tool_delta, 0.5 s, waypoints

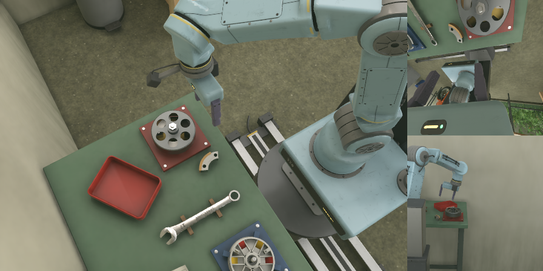R -5 701 395, 7 98 -21, -45 22 87, 72. Camera 1692, 0 92 39, 100 -1 0

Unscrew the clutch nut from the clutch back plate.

R576511521476496495500
